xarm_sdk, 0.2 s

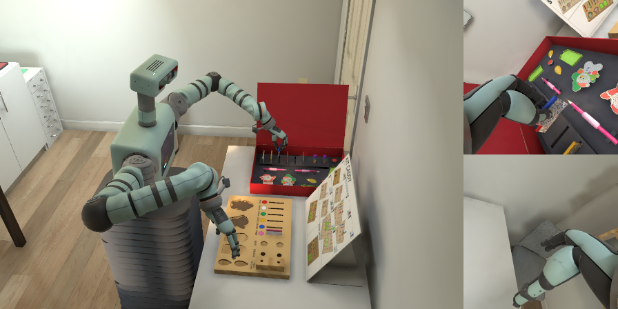R 399 -472 350, 0 0 -100, 64 -77 0, 81, tips 13 -10 103, 18 89 104, 3 90 105. L 514 325 117, 0 0 -100, -99 15 0, 0, tips 13 -33 105, 17 -46 105, 4 -46 106. Base. Camera 562 -1288 1266, -13 80 -59, 99 14 -4
right.set_servo_cartesian([399.4, -472.3, 349.6, -179.9, 0.0, 39.7])
right.set_gripper_position(850)
right.move_thumb(12.6, -10.3, 103.3)
right.move_index(17.8, 89.0, 104.3)
right.move_middle(3.4, 89.6, 105.3)
left.set_servo_cartesian([513.6, 324.5, 117.0, -179.9, -0.1, -98.9])
left.set_gripper_position(1)
left.move_thumb(12.9, -33.1, 104.6)
left.move_index(17.2, -45.9, 105.3)
left.move_middle(3.6, -45.7, 105.5)
base.move(0.0, 0.0, 0.0)

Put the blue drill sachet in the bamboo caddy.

right.set_servo_cartesian([399.9, -472.1, 349.5, -179.8, 0.0, 39.7])
left.set_servo_cartesian([514.1, 279.2, 120.4, -180.0, -0.1, -107.9])
left.set_gripper_position(0)
left.move_thumb(13.9, -42.2, 101.5)
left.move_index(16.9, -40.2, 103.3)
left.move_middle(3.7, -42.4, 104.1)
base.move(0.0, 0.1, 0.0)
